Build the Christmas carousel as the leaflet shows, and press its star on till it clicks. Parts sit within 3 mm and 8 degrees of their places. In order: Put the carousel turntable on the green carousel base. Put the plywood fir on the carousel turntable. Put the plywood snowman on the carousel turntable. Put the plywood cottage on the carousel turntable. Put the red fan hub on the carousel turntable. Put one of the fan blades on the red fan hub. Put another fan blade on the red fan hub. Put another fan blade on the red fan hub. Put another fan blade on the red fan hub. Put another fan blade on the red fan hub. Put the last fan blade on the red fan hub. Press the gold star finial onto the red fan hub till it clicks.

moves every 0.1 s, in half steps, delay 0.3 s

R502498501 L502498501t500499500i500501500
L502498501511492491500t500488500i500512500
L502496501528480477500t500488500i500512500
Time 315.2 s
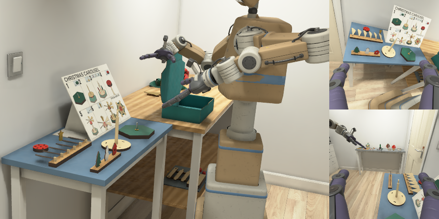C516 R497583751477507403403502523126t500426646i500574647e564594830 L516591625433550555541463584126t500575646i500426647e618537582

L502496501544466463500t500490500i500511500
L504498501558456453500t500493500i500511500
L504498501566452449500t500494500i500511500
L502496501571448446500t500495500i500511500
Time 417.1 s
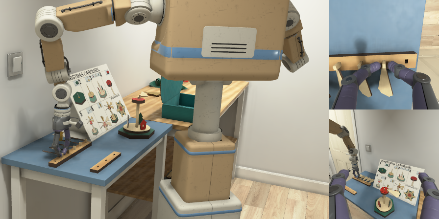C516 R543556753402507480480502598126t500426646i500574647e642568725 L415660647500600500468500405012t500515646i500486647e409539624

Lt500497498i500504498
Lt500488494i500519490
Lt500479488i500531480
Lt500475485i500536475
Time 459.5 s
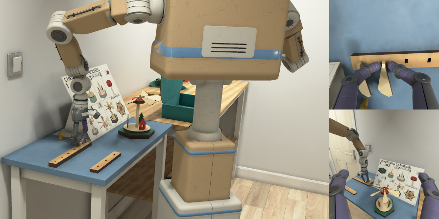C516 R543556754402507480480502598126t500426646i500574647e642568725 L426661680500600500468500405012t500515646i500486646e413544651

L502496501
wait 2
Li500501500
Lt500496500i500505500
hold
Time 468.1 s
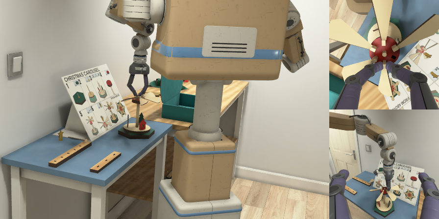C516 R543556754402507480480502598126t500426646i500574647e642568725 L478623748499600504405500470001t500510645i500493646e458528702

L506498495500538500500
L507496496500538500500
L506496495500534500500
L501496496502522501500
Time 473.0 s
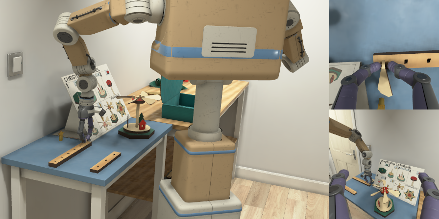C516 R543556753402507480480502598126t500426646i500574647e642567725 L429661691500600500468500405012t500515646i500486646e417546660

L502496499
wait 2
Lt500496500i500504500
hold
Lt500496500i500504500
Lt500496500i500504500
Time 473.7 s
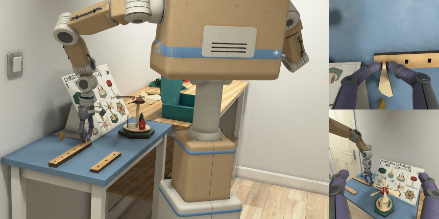C516 R543556754402507480480502598126t500426646i500574647e642567725 L430661691500600500467500405012t500515646i500486646e417546660

Lt500498500i500504500
Lt500492496i500513494
Lt500483491i500526485
Lt500476485i500535476
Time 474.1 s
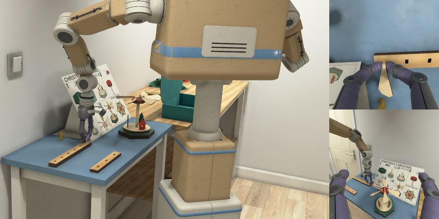C516 R543556754402507480480502598126t500426646i500574647e642567725 L430661691500600500467500405004t500510646i500490647e417546660

L501490498t500477486
L501478498t500477486
L506458500501502498500t500477487
L516438503501504496500
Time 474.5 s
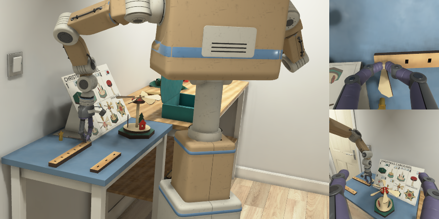C516 R543556754402507480480502598126t500426646i500574647e642567725 L430661691500600500467500405000t500508645i500492646e417546660

L526420504502508492500e482452490
L532408505503512490500
L536398507503512490500
L538396507503512489500
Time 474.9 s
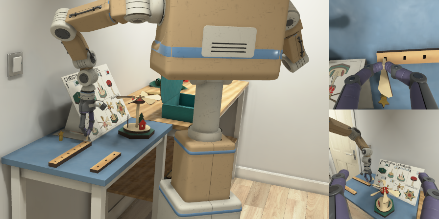C516 R543556753402507480480502598126t500426646i500574647e642567725 L431652691501600501466501406000t500508644i500492646e414541657

L540394512502514488500
L545398518502514488500
L550410530502514486500
L558422545504516487500e507466538
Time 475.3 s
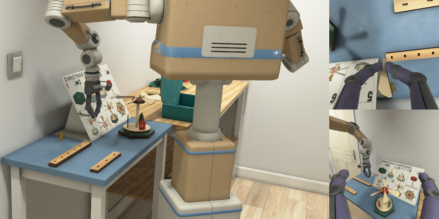C516 R543556754402507480480502598126t500426646i500574647e642568725 L438632693508600503458507409000t500508644i500492646e410530653

L565440561504518487500e518472560
L568462573504516487500e529484571
L568478581504514487500
L569490583504514487500
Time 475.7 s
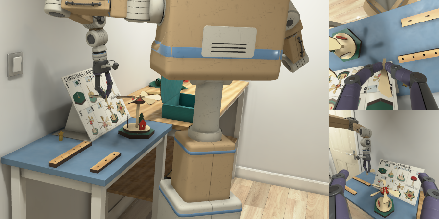C516 R543556753402507480480502598126t500426646i500574647e642568725 L449613700518598505450513415000t500508644i500492646e410522655

L564500586503514489500
L553504589505512489500
L539512593505512489500
L519522596505512489500
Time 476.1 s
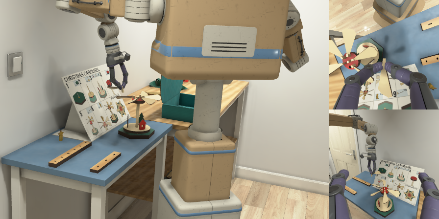C516 R543556754402507480480502598126t500426646i500574647e642567725 L463608717528596504442520421000t500508644i500492646e417520671

L506530585505510491500
L499534565506508493500
L497534537
L495532511502502499500
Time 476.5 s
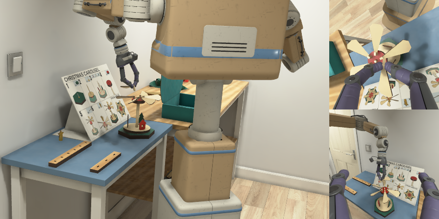C516 R543556754402507480480502598126t500426646i500574647e642567725 L472611737536593503436527428000t500508644i500492646e430524686

L496524499
hold
hold
hold
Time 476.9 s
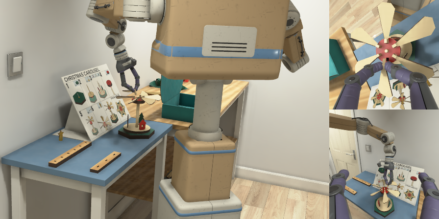C516 R543556754402507480480502598126t500426646i500574647e642567724 L472618747540592503434531431000t500508644i500492646e440529693

hold
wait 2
L498498493
hold
hold
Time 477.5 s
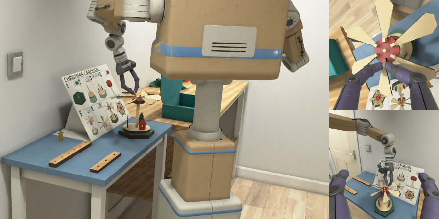C516 R543556754402507480480502598126t500426646i500574647e642567725 L472620747540592504434531431000t500508644i500492646e440530694

hold
L502498494503496497500
L500498492505492491500
L498502491504494493500
L499506496
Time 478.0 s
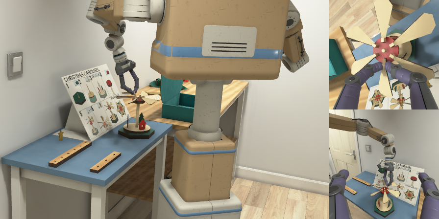C516 R543556754402507480480502598126t500426646i500574647e642567725 L472620747540592504434531431000t500508644i500492646e440530693

L497504497
L497500497499500502500
L501498496499500516500
L507496496500500529500e522474523
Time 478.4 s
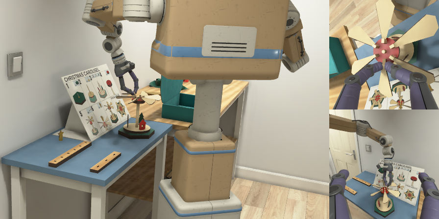C516 R543556753402507480480502598126t500426646i500574647e642567725 L472621746543590508438535430000t500508644i500492646e437532691

L513496498500500535500
L515496498499500537500
L513498498500498535500t500478488i500535476
L514502496498498533500
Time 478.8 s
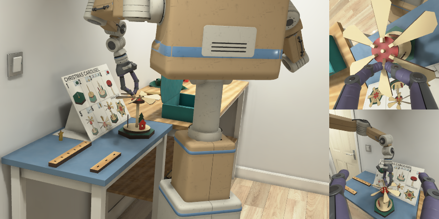C516 R543556754402507480480502598126t500426646i500574647e642567725 L472621746533594507435528430000t500508644i500492646e438530692

L509504497499500525500
L505504497497500516500
L503504497498500508500
L501504496
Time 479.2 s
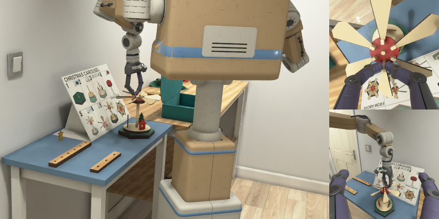C516 R543556754402507480480502598126t500426646i500574647e642568725 L474622746507600507430510429000t500508645i500492646e448526698

hold
hold
hold
hold
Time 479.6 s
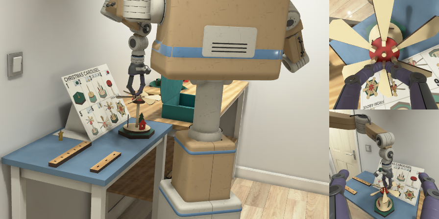C516 R543556754402507480480502598126t500426646i500574647e642568725 L475623746500600505430504429000t500508645i500492646e453527700

hold
hold
hold
hold
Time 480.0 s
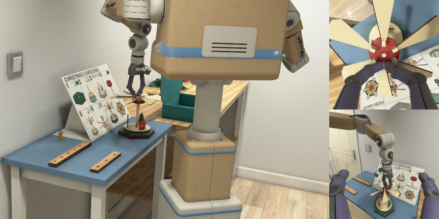C516 R543556754402507480480502598126t500426646i500574647e642568725 L475624746500600505430504429000t500508645i500492646e453527700

hold
hold
hold
hold
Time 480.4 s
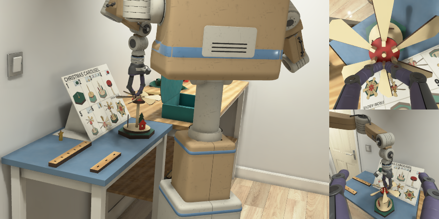C516 R543556754402507480480502598126t500426646i500574647e642568725 L475624747500600505430504429000t500508645i500492646e453527700

hold
hold
hold
hold
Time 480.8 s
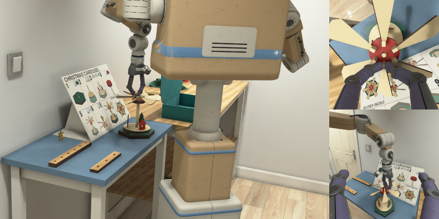C516 R543556754402507480480502598126t500426646i500574647e642568725 L475624747500600505430504429000t500508645i500492646e453527700

hold
hold
hold
hold
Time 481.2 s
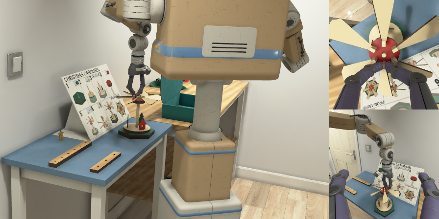C516 R543556754402507480480502598126t500426646i500574647e642568725 L475624747500600505430504429000t500508645i500492646e453527700

L499498496500502500500
L499498498500508500500
L499496498500512500500
hold
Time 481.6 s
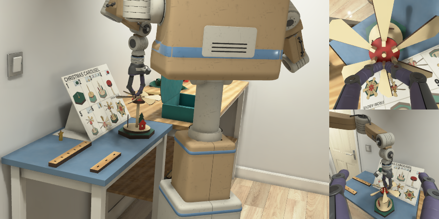C516 R543556754402507480480502598126t500426646i500574647e642568725 L475624747500600505430504429000t500508645i500492646e453527700

hold
hold
L502498499502514501500
L504498499502526501500
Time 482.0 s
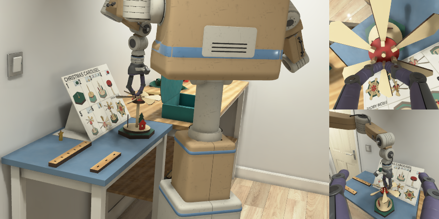C516 R543556754402507480480502598126t500426646i500574647e642568725 L475623747501600505426504433000t500508645i500492646e453527701

L502496499500520500500
hold
hold
hold
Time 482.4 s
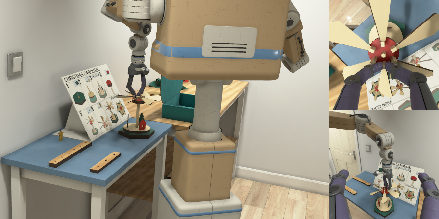C516 R543556754402507480480502598126t500426646i500574647e642568725 L476624747501600506420504441000t500508645i500492646e454526701

L497498495500492500500
L497498495500486500500
L497498495500490500500
hold
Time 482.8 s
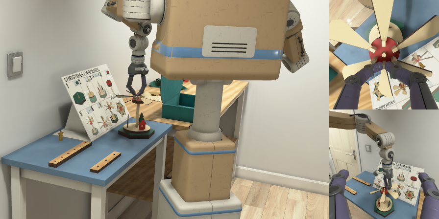C516 R543556754402507480480502598126t500426646i500574647e642568725 L476623747501600505418504443000t500508645i500492646e454526701

hold
hold
hold
hold
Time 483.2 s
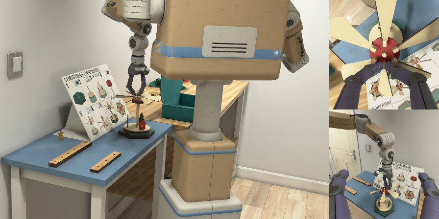C516 R543556754402507480480502598126t500426646i500574647e642568725 L476623747501600505422504438000t500508645i500492646e454527701

hold
hold
hold
hold
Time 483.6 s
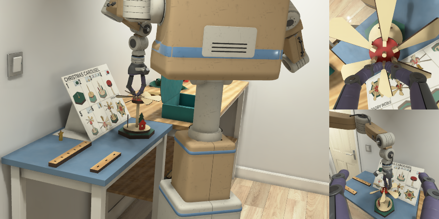C516 R543556754402507480480502598126t500426646i500574647e642568725 L476623747501600505422504438000t500508645i500492646e454527701

hold
hold
hold
hold
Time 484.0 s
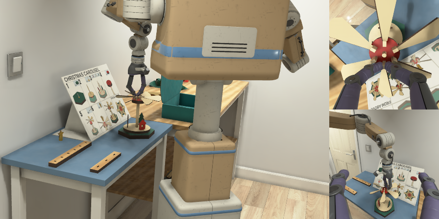C516 R543556754402507480480502598126t500426646i500574647e642568725 L476623747501600505422504438000t500508645i500492646e454527701

hold
hold
hold
hold
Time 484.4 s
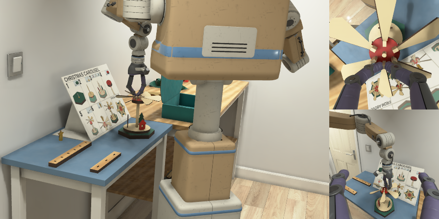C516 R543556754402507480480502598126t500426646i500574647e642568725 L476623747501600505422504438000t500508645i500492646e454527701

hold
hold
hold
hold
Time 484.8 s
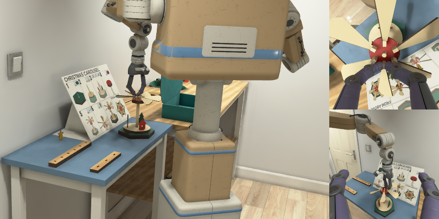C516 R543556754402507480480502598126t500426646i500574647e642568725 L476623747501600505422504438000t500508645i500492646e454527701

hold
hold
hold
hold
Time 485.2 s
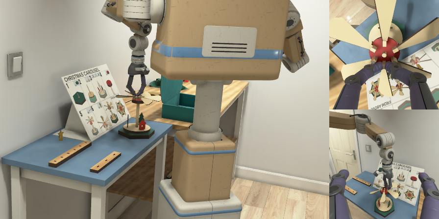C516 R543556754402507480480502598126t500426646i500574647e642568725 L476623747501600505422504438000t500508645i500492646e454527701

hold
hold
hold
hold
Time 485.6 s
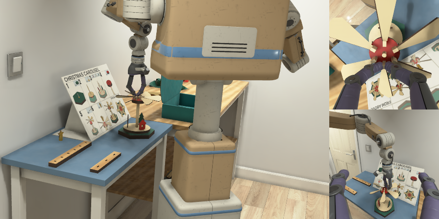C516 R543556754402507480480502598126t500426646i500574647e642568725 L476623747501600505422504438000t500508645i500492646e454527701

hold
hold
hold
hold
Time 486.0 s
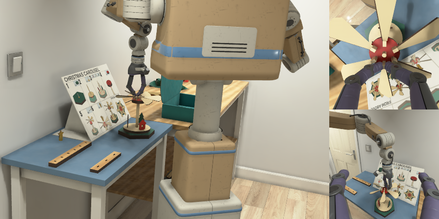C516 R543556754402507480480502598126t500426646i500574647e642568725 L476623747501600505422504438000t500508645i500492646e454527701

hold
hold
hold
hold
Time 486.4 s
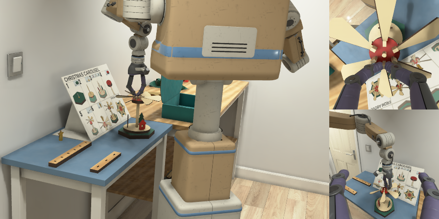C516 R543556754402507480480502598126t500426646i500574647e642568725 L476623747501600505422504438000t500508645i500492646e454527701

hold
hold
hold
hold
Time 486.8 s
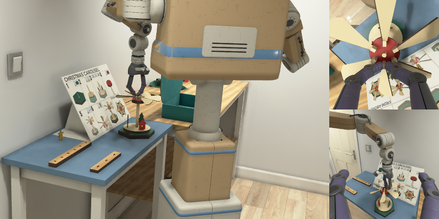C516 R543556754402507480480502598126t500426646i500574647e642568725 L476623747501600505422504438000t500508645i500492646e454527701

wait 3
Lt500487494i500521489
Lt500499499i500502499
Lt500502500i500498500
Lt500503500i500497500
hold
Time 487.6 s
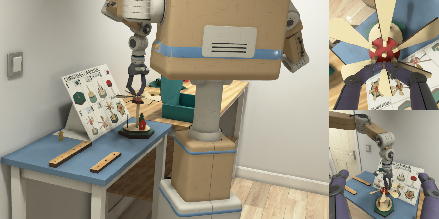C516 R543556754402507480480502598126t500426646i500574647e642568725 L476623747501600505422504438000t500508645i500492646e454527701

hold
L499488496
L497466495
L491456489501494496500t500501500i500499500
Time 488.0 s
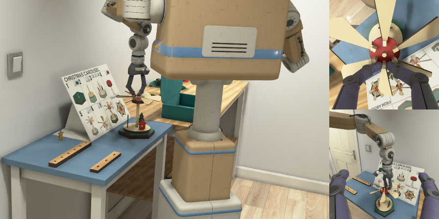C516 R543556754402507480480502598126t500426646i500574647e642568725 L476623747500600505422504438006t500512645i500489646e454527701

L475464474502482492500t500502500i500498500
L462478461503472489500t500502501
L457488456502468486500i500498501
L456494453502466486500
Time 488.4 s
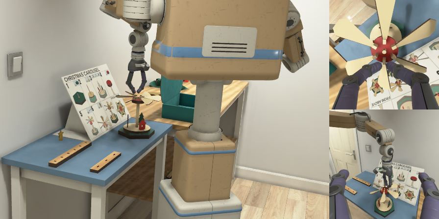C516 R543556754402507480480502598126t500426646i500574647e642568725 L475618746501600506423505437007t500512645i500488646e451523700

L454498453502464486500
L456500453503466484500e436506441
L456498453503466484500
L456496453502466486500t500501500
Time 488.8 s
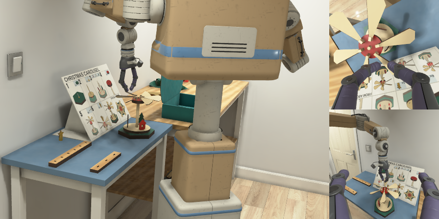C516 R543556754402507480480502598126t500426646i500574647e642568725 L466615738508599509440512421012t500514646i500486647e434523690

L455498455504468487500
L457500456504468487500
L456498453502466486500
L456498453502466486500
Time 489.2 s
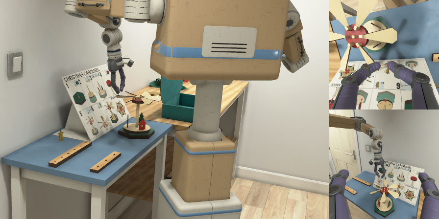C516 R543556754402507480480502598126t500426646i500574647e642568725 L457615729516598515464520409012t500514646i500486647e421524675

L458498454504466487500
L459498456504466487500
L457500456502466486500
L458500458502466486500
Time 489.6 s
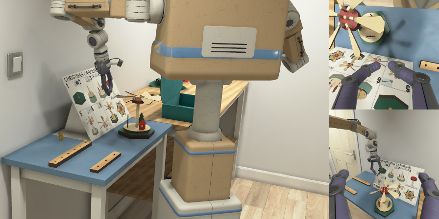C516 R543556753402507480480502598126t500426646i500574647e642568725 L447615719521595522490524403013t500515646i500486647e412527658

L458504458505466485500
L460508461505466485500
L460510465504466487500
L462514468504466487500
